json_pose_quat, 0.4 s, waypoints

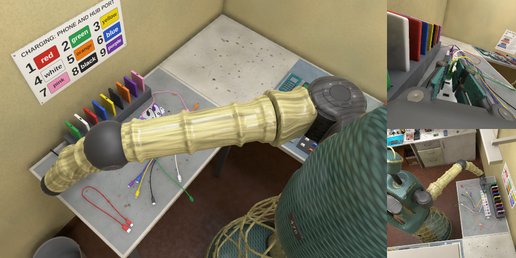R 658 -504 82, -77 -63 -11, -64 77 0, 15. Camera 506 108 1117, -17 -51 -84, -98 20 7
{"arm": {"position": [0.658, -0.504, 0.082], "rotation": [0.628, 0.252, -0.701, 0.226], "gripper": 0.015}}

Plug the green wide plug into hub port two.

{"arm": {"position": [0.656, -0.501, 0.077], "gripper": 0.012}}
